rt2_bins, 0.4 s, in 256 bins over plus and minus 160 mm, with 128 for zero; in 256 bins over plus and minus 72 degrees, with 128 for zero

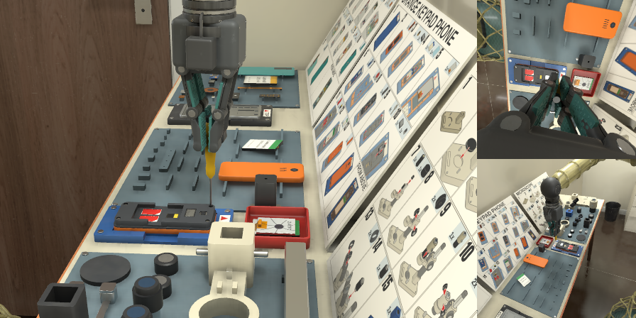R 638 -116 126, -2 0 -100, 99 -14 -1, 6. Base. Camera 726 -852 404, -6 92 -39, 100 7 0

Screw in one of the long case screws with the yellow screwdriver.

0 129 128 128 130 127 206 255 128 128 128
